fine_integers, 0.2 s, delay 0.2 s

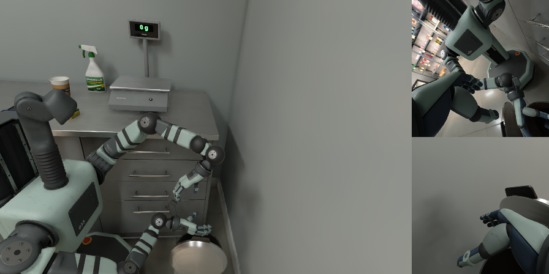R 548 168 569, 67 69 -26, 72 -69 1, 81, tips 12 -11 103, 18 89 104, 4 90 106, -11 90 102. L 470 117 781, 0 0 -100, 88 47 0, 59, tips 13 -3 104, 17 -75 105, 3 -75 105, -11 -76 102. Camera 545 -480 1395, -3 86 -50, 99 9 9
54850,16843,56942,-20001,-8644,-15450,8060,1231,-1053,10285,1788,8880,10435,363,8984,10557,-1089,8988,10248,47030,11715,78110,-16097,-26932,-40,5942,1315,-342,10427,1732,-7548,10526,321,-7540,10471,-1081,-7611,10171

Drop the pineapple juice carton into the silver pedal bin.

done
